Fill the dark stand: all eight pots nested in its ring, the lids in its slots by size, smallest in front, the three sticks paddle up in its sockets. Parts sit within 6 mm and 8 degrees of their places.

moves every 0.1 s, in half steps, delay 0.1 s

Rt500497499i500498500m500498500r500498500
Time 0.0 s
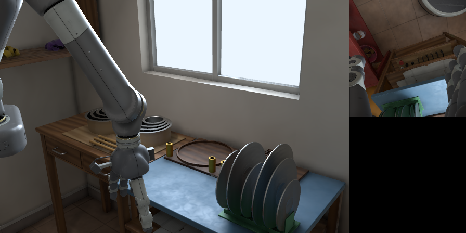C520 R470635451500600500456500590152t500408676i530590678m500590678r470590678e412486463

Rt500487492i500501498r500501498
Rt500482489i500501498m500483505r500501498
Rt500483489i500499499m500483505r500499499
Ri500496500m500483504r500496500
Rt500495496i500494501m500483503r500494501
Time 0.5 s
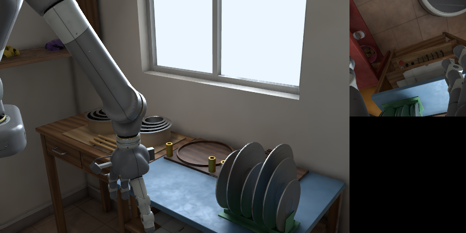C520 R470635451500600500456500590152t500389665i530588677m500573683r470588677e412486463

Ri500494501m500486502r500494501
Ri500495501m500488501r500495501
Rm500492500
Rm500494499
Rm500495499
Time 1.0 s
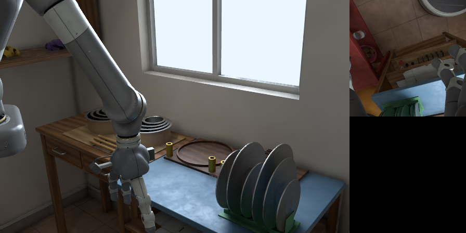C520 R469635451500600500456500590144t500388663i530581678m500555684r470581678e412486463

Rm500495499
Rm500495499
Rm500495499
Rm500495499 B496500505
Rm500495499 B486500519
R498498501m500495498 B473499538
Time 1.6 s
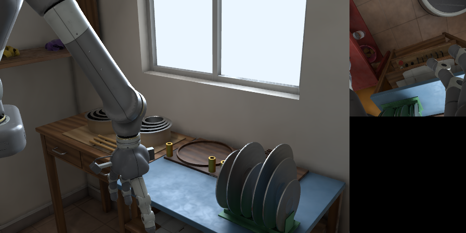C520 R469636453500600500454500589135t500388663i530581678m500546682r470581678e411486463

Rm500496498 B463498553
R496498501m500496498 B458498559
Rm500495498 B457498559
Rm500495498 B461498554
B469499543
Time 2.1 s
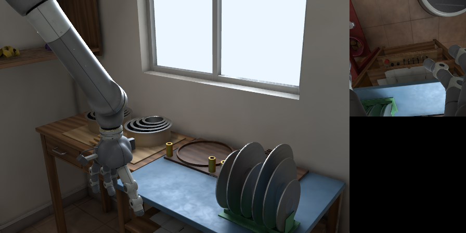C520 R453635469500600500436500577127t500388663i530581678m500538679r470581678e396486466

Rm500498499 B481499525
B495500511
R504502499 B509500510
B520500522
R502500506 B530501537
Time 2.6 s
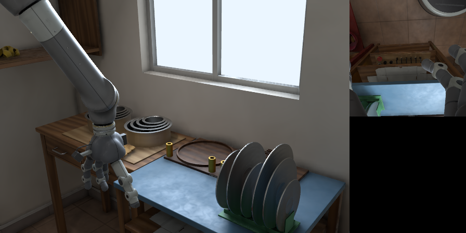C520 R454635480500600500430500571125t500388663i530581678m500536678r470581678e395486471

B540501549
B548502558
B554503567
B558504572
R499500503 B561504573
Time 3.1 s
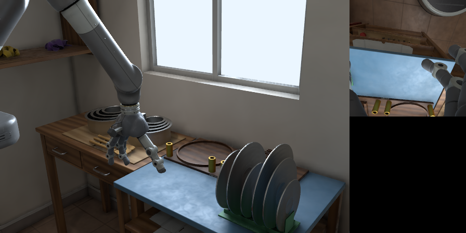C520 R465635528500600500416500554125t500388663i530581678m500536678r470581678e410486508

B561504573
B559504571
B554503566
B548503558
B540502549
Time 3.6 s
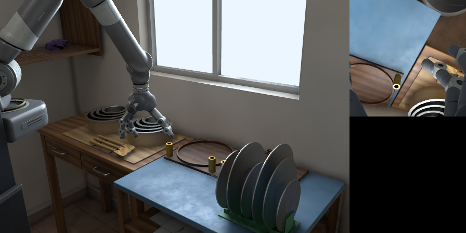C520 R465636587500600500405500531125t500388663i530581678m500536678r470581678e417486553

B531501537
R501498496 B521501524
B510501512
R500500494
R500500494
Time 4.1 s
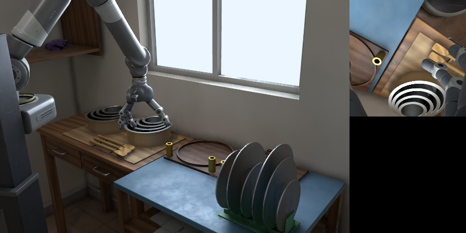C520 R462636604500600500403500523125t500388663i530581678m500536678r470581678e417486567

hold
hold
hold
hold
B500500500
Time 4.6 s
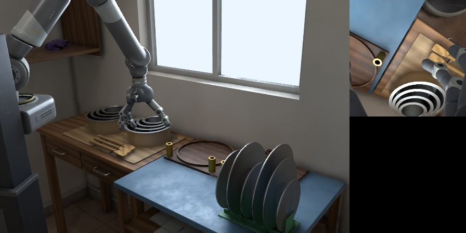C520 R462635604500600500403500523125t500388663i530581678m500536678r470581678e417486567

R500508500e500508500
R500522500e500522500
R500538500e501536502
R500548500e503544503
R500550500e505546502
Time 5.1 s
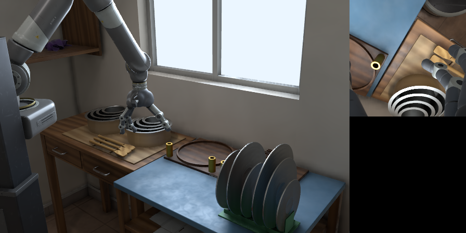C520 R462645604500600500403500523125t500388663i530581678m500536678r470581678e418494567

R500542500e502542499
R500536500e497538499
R498528501e492534496
Re492520496
hold
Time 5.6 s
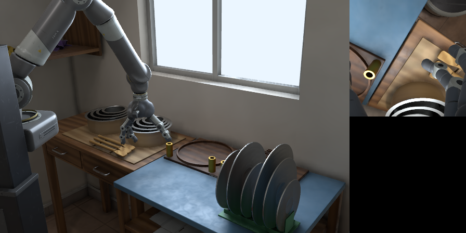C520 R462652604500600500403500523125t500388663i530581678m500536678r470581678e417503567

hold
hold
hold
R501488502
R497474510
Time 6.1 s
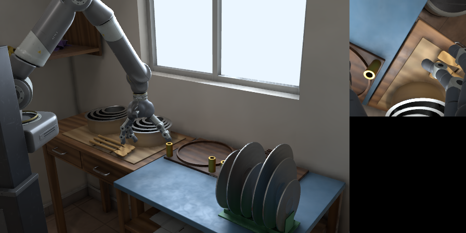C520 R462651604500600500403500523125t500388663i530581678m500536678r470581678e416502567

R489468534499502498500
R480470562
R471482587499504496500
R469494598498506494500
R467500603
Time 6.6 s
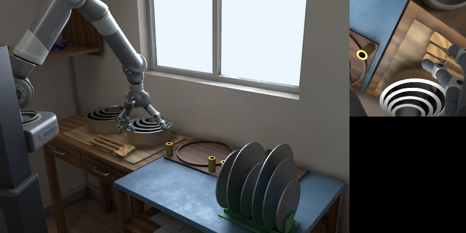C520 R456645622503600499404503526125t500388663i530581678m500536678r470581678e410501575

R467500605499504496500
R467500603499506496500
R467500603499504496500
R467500603500504494500
R466500601500504494500
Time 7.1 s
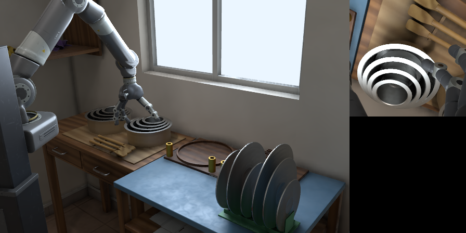C520 R447645650507600497405507530125t500388663i530581678m500536678r470581678e405507592

R466500601499504496500
R468500602499504496500
R468502602501504496500
R466500601501504496500
R466500601500504494500
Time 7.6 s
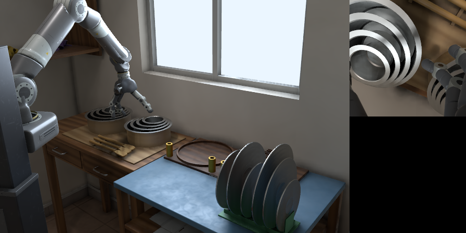C520 R438645678510599495407511534125t500388663i530581678m500536678r470581678e400518608

R467500603500506494500
R467500603499506496500
R468500602499504496500
R470502595501502496500
R471502587501502496500
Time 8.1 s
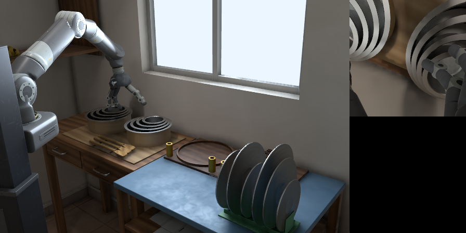C520 R429645706514599493409516538125t500388663i530581678m500536678r470581678e392536625

R480500562501502496500
R489500540501502497500
R496498518
hold
hold
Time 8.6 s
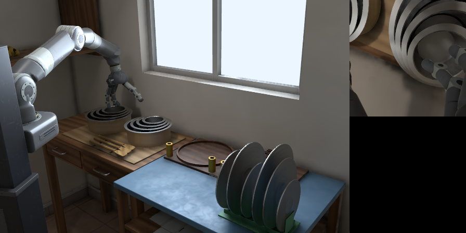C520 R426645716516598492410517540125t500388663i530581678m500536678r470581678e389546631

hold
R502512499
R501528497502500499500
R501548497
R500560500
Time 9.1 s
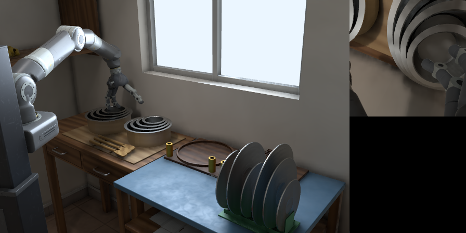C520 R426651716516598493410517540125t500388663i530581678m500536678r470581678e390548631

R500554500
R500536500
R500516500
hold
hold
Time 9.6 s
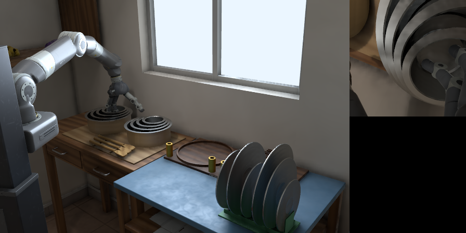C520 R426660716516598493410517540125t500388663i530581678m500536678r470581678e390553633

hold
Ri500501501m500490500r500501501
Ri500511497m500486498r500511497
Ri500516494m500485496r500516494
Ri500516493m500485495r500516493
Ri500516493m500485495r500516493
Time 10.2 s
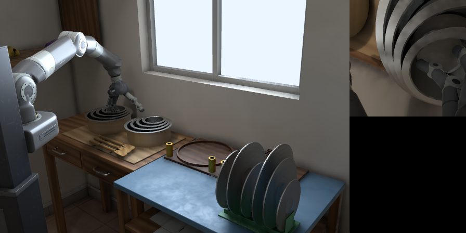C520 R426660716516598493410517540111t500388663i530593675m500522675r470593675e390553633

Ri500515492m500486494r500515492
Ri500514492m500486494r500515491
Ri500515491r500515491
Ri500515491r500515491
Rr500515491
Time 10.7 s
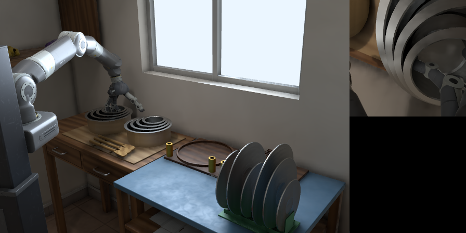C520 R426660716516598493410518540107t500387663i530602671m500518674r470602671e390553633

Ri500515491
Rr500515491
R500498500
R500486500
R500470500
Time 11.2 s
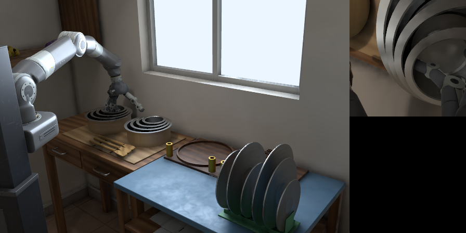C520 R426659716516598493410518540109t500388663i530605670m500521675r470605670e390552632

R500438500
R499412498
R502398493
R503402484
R509430471499504503500
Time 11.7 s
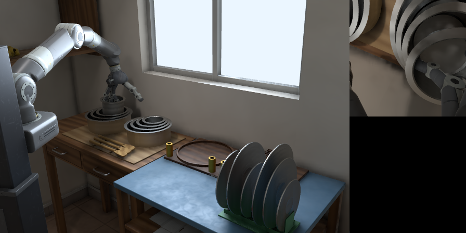C520 R426639715517598494410518540110t500388663i530605669m500521675r470606669e389539628

R512460455499510503500
R518482436500516500500
R524492417500518500500
R527496401498520501500
R527498397498522501500
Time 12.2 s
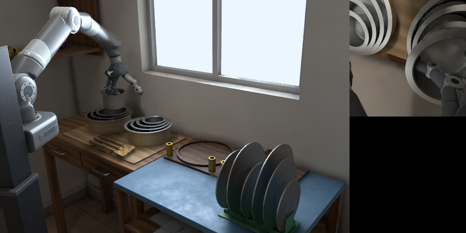C520 R430631698516598492415518550110t500388663i530606669m500521675r470606669e390522617

R527498395498522501500
R527498395498520501500
R528498394499520503500
R528498394499520503500
R529498396498522501500
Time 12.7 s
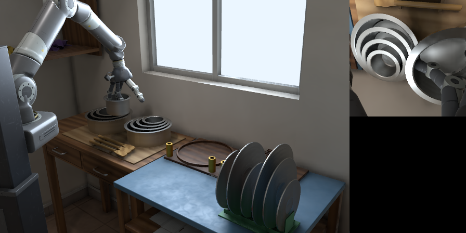C520 R438631669514598488427518566110t500388663i530606669m500521675r470606669e392508602

R528498394498522501500
R528498394498520501500
R527498397500520500500
R527498397500520500500
R528498394498520501500
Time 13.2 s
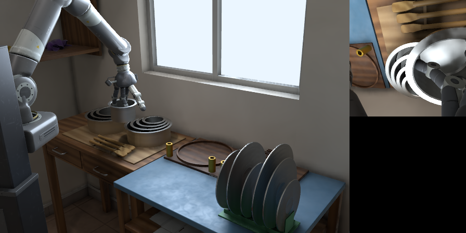C520 R446631640512598485442519579110t500388663i530606669m500521675r470606669e392499589

R528498394498520501500
R528498394498522501500
R527498397500522500500
R528498394500522500500
R528498394498520501500
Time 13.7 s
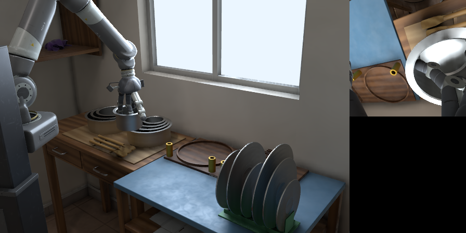C520 R454631611509598483459519589110t500388663i530606669m500521675r470606669e393494578

R528498394498520501500
R529498396500520500500
R527498397500520500500
R528498394498522501500
R529498396498520501500
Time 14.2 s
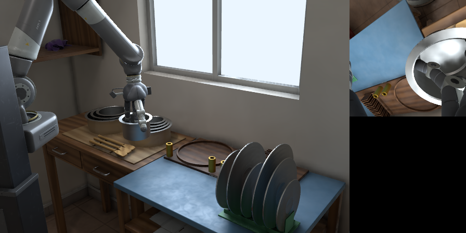C520 R461631582505598481477520595110t500388663i530606669m500521675r470606669e396492569

R528500394499520498500
R528498394499520498500
R527498395500522500500
R527500397500522500500
R527502403499524498500
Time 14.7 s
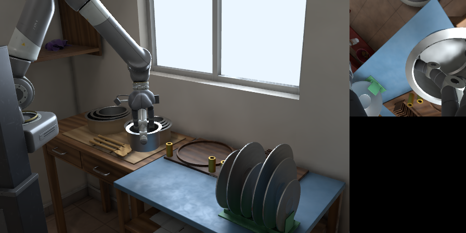C520 R469631553501598479496521598110t500388663i530606669m500521675r470606669e402492561

R524506413499526498500
R521520422498520501500
R518536432500512500500
R514556449
R507570461
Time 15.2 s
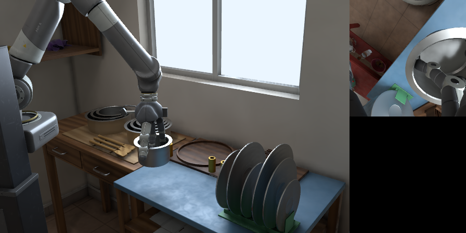C520 R475638531497598479514521597110t500388663i530606669m500521675r470606669e413498557

R505578479
R504578492
R500560500
R498538501
R498516501
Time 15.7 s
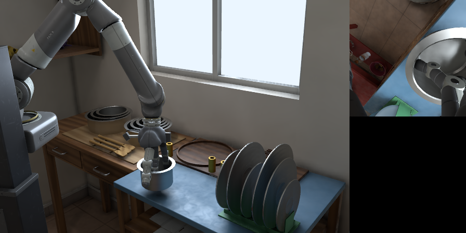C520 R476657527497598479513522597110t500388663i530606669m500521675r470606669e426508558

hold
hold
hold
hold
R499512503500500500500
R499522504498500501500
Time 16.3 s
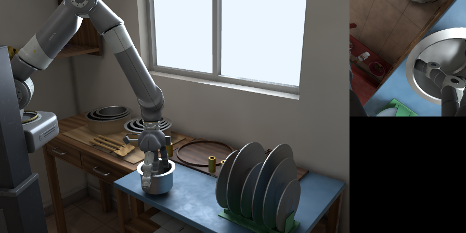C520 R476659527498598478513522597110t500388663i530606669m500521675r470606669e427509558

R499524504
R501518502
R497510499
hold
hold
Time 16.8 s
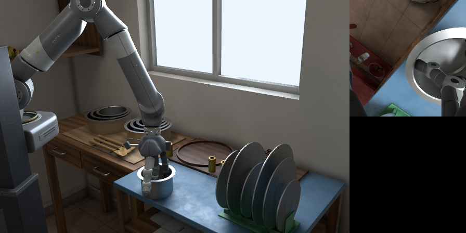C520 R476664527497597478513523597110t500388663i530606669m500521675r470606669e429512559

hold
Rt500500501i500492506m500508500r500491506
Ri500488507m500506498r500487507
R500500500t500499500i500489506m500506498r500488506
Rt500496497m500511501
Rm500513503
R500500500t500497498m500509503
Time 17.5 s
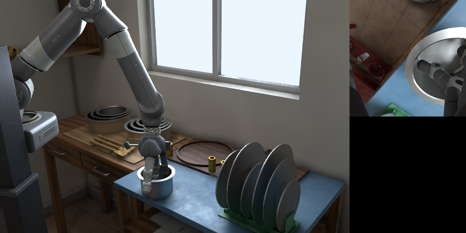C520 R476664527497597478513522597122t500386663i530595676m500532675r470594676e429512559

Rt500500499m500505502
hold
Rt500501500m500500501
Rt500502501m500500501
hold
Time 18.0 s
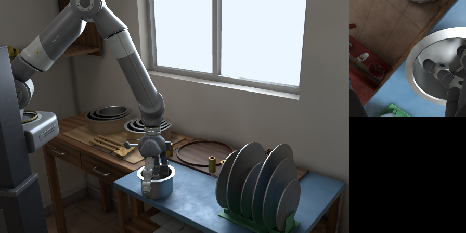C520 R476664527497597478513522597129t500386662i530595676m500539678r470594676e429512559

hold
R500486500t500530513i500486502m500492500r500486502
R500468500t500535513i500483502m500488500r500483502
R499442503t500531510i500484502m500488500r500484502
R495424510t500519503i500487500m500488500r500487500
R490430527t500512501i500487500m500495500r500487500
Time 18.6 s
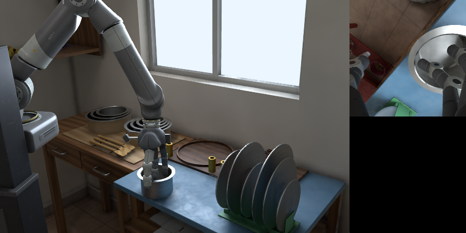C520 R476652528498598478513522597082t500421675i530575678m500526678r470574678e422504559

R485450541498498501500t500510500i500488500m500495500r500488500
R481474553500490500500t500512500i500487500m500496500r500487500
R478490565501482502500t500514500i500487500r500487500
R473498580501480504500t500516500i500488500r500487500
R468500594503480501500t500515500i500488500r500487500
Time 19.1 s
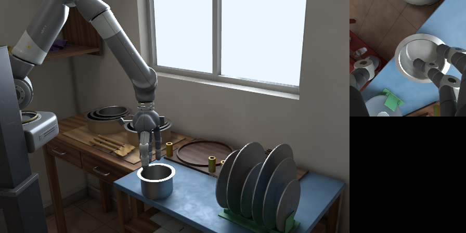C520 R470645544500598478502522598058t500438676i530555678m500520678r470554678e412498564

R463500600503482501500t500513500i500488500r500488500
R461500601503482501500t500512500i500488500r500488500
R464502602503480501500t500512500i500488500r500488500
R466500601503480501500t500512500i500488500r500488500
R465500599503480503500t500512500i500488500r500488500
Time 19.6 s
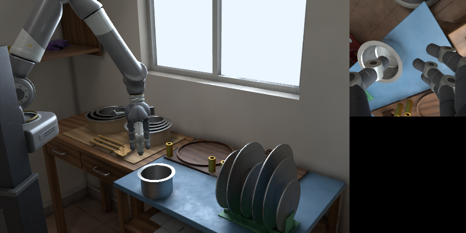C520 R460645572503598480484520597040t500456676i530537678m500519678r470536678e403496573

R463500600503480503500t500512500i500488500r500488500
R464500602503482501500t500512500i500488500r500488500e477502538
R464500602503480501500t500512500i500490500r500495500e477504538
R464502602503480501500t500512500i500495500r500495500
R465502599503482501500t500505500i500496500r500497500
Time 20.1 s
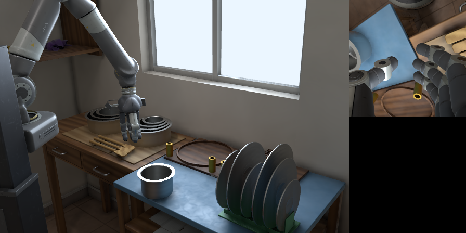C520 R450645600505598482466518592023t500473676i530521678m500519678r470522678e397497582

R465500599503480503500t500505500i500498500
R463500600503480503500t500503499i500497500m500498500
R463500600503480501500t500502500i500499500m500501500
R466500601503480501500t500501500m500501500
R466500601503482501500i500501500m500501500
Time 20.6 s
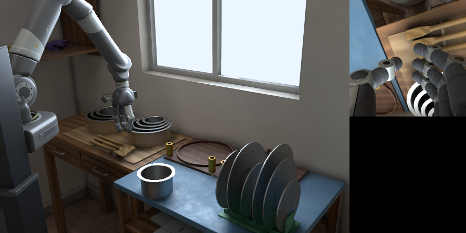C520 R441645628506599485449516584018t500478676i530519678m500519678r470520678e394501592

R466500601504482501500
R463502600504480501500
R463500600503480501500
R465500599503480501500
R465500599503480501500
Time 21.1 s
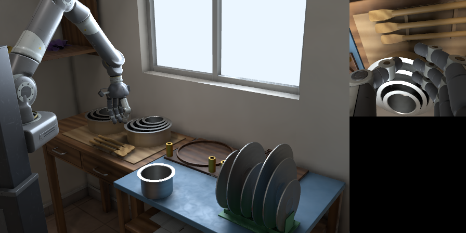C520 R431645656508599488434514574018t500478676i530520678m500520678r470520678e391507602

R463500600503480501500
R464500602503480503500
R466502601504480501500
R465502599504480501500
R463500600503482501500
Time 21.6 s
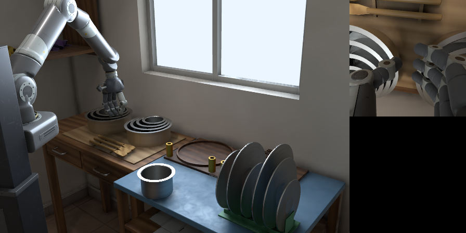C520 R421646683508599492421512560018t500478676i530520678m500520678r470520678e389518614

R464500602503482501500
R466500601504480501500
R466500597504480501500
R468500590503482501500
R472502582503484501500
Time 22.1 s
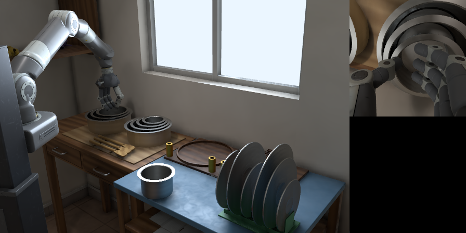C520 R411646710508600495411510545018t500478676i530520678m500520678r470520678e386535627

R478502563504488501500
R487500541504492501500
R494498519
hold
hold
